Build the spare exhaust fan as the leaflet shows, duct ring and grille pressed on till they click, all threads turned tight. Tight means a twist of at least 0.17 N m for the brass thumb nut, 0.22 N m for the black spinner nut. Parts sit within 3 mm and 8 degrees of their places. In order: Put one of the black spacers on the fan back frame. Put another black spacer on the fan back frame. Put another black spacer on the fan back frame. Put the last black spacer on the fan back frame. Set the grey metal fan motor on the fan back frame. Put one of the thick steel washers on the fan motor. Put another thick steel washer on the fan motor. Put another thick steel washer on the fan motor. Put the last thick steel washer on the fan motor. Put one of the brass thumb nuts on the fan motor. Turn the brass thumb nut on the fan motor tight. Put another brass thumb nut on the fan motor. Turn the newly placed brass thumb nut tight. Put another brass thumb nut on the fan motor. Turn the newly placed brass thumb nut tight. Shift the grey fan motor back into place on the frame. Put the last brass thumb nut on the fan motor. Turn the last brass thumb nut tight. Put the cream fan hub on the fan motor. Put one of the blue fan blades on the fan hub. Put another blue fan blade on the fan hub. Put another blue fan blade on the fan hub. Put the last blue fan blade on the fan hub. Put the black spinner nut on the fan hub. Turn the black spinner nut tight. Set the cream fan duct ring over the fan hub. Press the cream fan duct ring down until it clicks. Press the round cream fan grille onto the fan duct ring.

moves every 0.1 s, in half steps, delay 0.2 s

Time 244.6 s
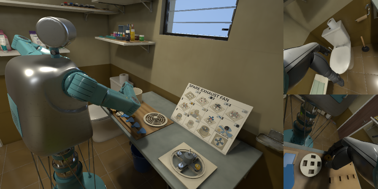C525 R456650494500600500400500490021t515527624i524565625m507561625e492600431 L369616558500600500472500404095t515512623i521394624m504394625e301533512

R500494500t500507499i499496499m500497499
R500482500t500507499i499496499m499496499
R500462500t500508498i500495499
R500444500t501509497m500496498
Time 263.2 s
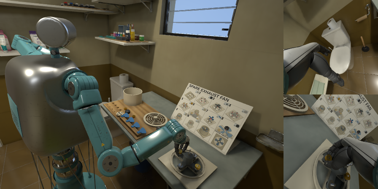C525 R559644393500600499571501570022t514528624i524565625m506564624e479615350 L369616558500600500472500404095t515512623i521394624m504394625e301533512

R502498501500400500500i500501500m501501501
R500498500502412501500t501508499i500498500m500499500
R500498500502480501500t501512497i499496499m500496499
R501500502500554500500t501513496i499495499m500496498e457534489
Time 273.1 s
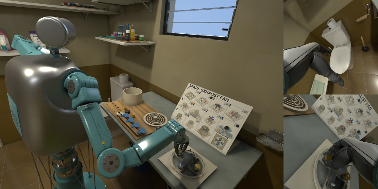C525 R559644392499600499571501570019t516530623i523564625m507565624e481607342 L369616558500600500472500404095t515512623i521394624m504394625e301533512

R502500501502396501500t499500500i500501500m500500501
R502498501502410499500t500506499i500498500m499498500
R502498501502478499500t501511497i499496498m499495498
R500498500500554500500t501511497
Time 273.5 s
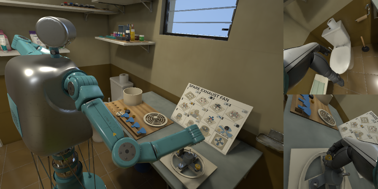C525 R560644392500600500506500600021t515529624i524564625m507565625e493598343 L369616558500600500472500404095t515512623i521394624m504394625e301533512

R498498499499594502500t500512497i499494499m500496499
R500498500500602500500e433538474
R501498502501602498500m500496499
R502498501501602498500m500496499
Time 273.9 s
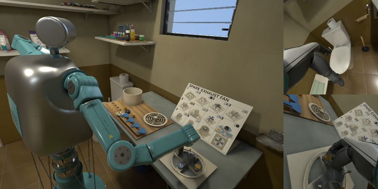C525 R560644392499600499541501591017t514531624i523564625m506562624e490599341 L369616558500600500472500404095t515512623i521394624m504394625e301533512

R500498500502602499500t503512497e464550528
R502500501501604498500t502509498i500496499m500497499
R502500501500604500500t500503499i500498499m500499499
R502498501500590500500t499500500i500501500m500501500
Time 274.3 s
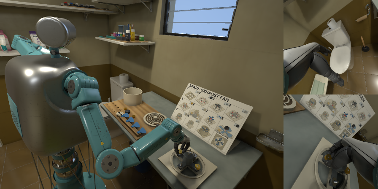C525 R560644392500600500592500540017t515531624i523563626m506562624e479608342 L369616558500600500472500404095t515512623i521394624m504394625e301533512

R502498501500520500500t500499500i499502500m500502500
R500500500498446499500t501499500i500503500m500503500
R500502500498406499500i500503500
R500500500500398500500t500499499
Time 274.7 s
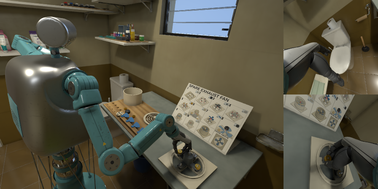C525 R560644392500600500600500505021t513528624i523564625m506563624e478616351 L369617558500600500472500404095t515512623i521394624m504394625e301533512

R500500500502396501500e530442458
R500500500502396501500
R500500500502398501500e554456500
R500500500500398500500t501501501i500498500m500499501
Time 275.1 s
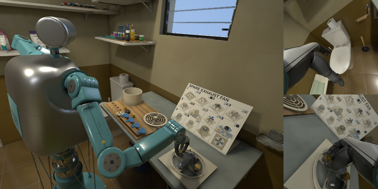C525 R560644392500600500571500570024t514527624i523566625m506565624e481605339 L369616558500600500472500404095t515512623i521394624m504394625e301533512

R501498502500396500500t501503501i500496500m500497501
R502496501502410501500
R501498498502480501500t501501500i501500500m500501500
R500500500500556500500t501506498i500499499m500500499
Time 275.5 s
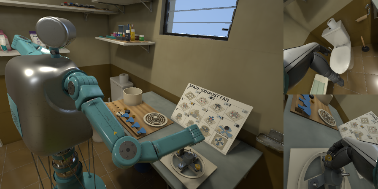C525 R560644393500600500506500600021t515527625i523564625m506563625e494596342 L369616558500600500472500404095t515512623i521394624m504394625e301533512

R496502499498594501500t501510497i499497498m500498498e432532459
R498498499500602500500t501512497i499496499m500496499
R502498501501604498500i499496499m500495498
R502498501501602498500i499495499m500494498e452540502
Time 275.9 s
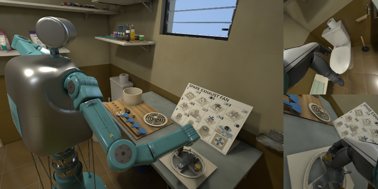C525 R559644392499600499541501591018t515530624i523563624m506564625e491597339 L369616558500600500472500404095t515512623i521394624m504394625e301533512

R502498501501602498500t501510497i499494499m500493498
R502498499501602498500t501508498i500496499m500495499
R502498499501602498500t500503500i500499500m500499500
R502498499500590500500t500499500i500501500m500501500
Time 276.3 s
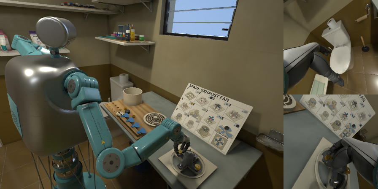C525 R560644392500600499592501539017t515530624i523562625m507563625e481605339 L369616558500600500472500404095t515512623i521394624m504394625e301533512

R502500499500522500500i500502500m500502500
R500500500500446500500t501499500i500502500
R499502498500406500500m500502500
R501500498500396500500
